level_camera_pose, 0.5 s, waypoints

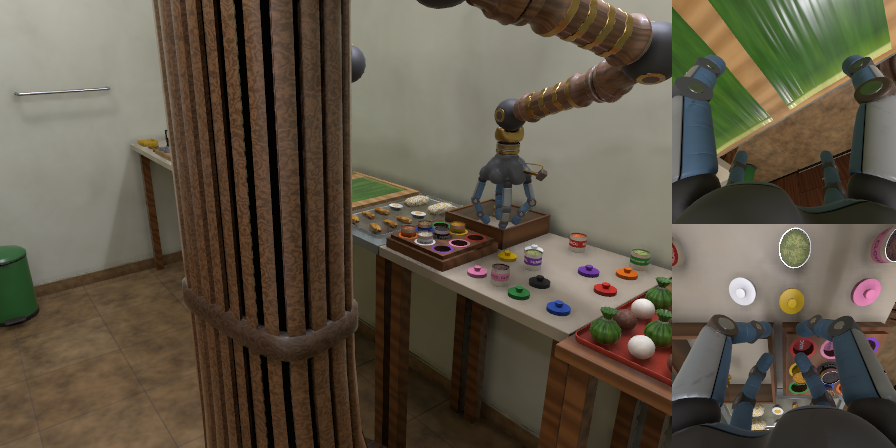R 445 479 1369, -1 100 0, -99 -1 17, 55, tips 0 -37 179, 37 0 179, 0 37 179, -38 0 179. L -155 418 1959, 0 100 0, 71 0 -70, 195, tips 0 110 179, 110 0 179, 0 -110 179, -110 0 179. Base. Camera 581, -1 34 94, 100 2 0
R611620592499600500401499517055t500500500i500500500m500500500r500500500 L461604740500600500571500430195t500500500i500500500m500500500r500500500 B500500500

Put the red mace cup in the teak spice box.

R662622594500600500401500517055
